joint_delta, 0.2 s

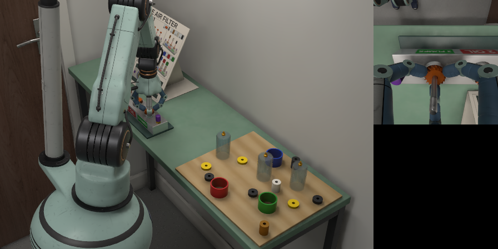R joints -46 29 111 -7 37 -9, 300 332 902, -4 -1 -100, 50 87 -3, 28, tips 0 -23 132, 19 10 131, -20 10 131. Torso joints 283. Base. Camera -465 -1045 1991, 45 67 -59, 83 -56 -1

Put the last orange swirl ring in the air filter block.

R500500500500500500503t500498500i502501500m498502500 B500500500
